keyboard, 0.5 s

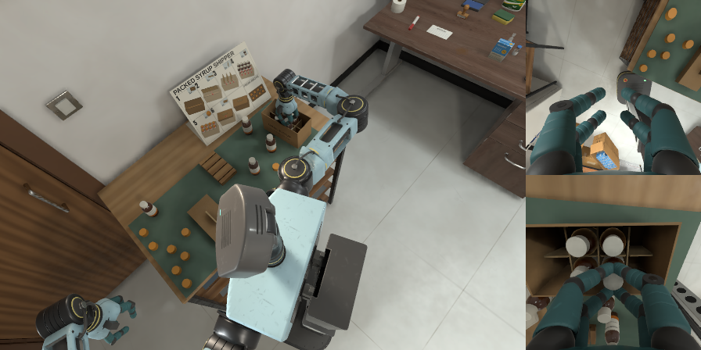R -14 1014 800, -1 100 -3, 77 -1 -64, 0, tips 19 -5 131, 19 6 132, -19 6 131, -19 -6 131. L -474 819 21, 0 100 0, 37 0 93, 20, tips 19 18 131, 19 -18 131, -19 -18 131, -19 18 131. Base. Camera 1148, -11 88 47, 99 12 0

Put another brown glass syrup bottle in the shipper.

R> d1 f9 s1
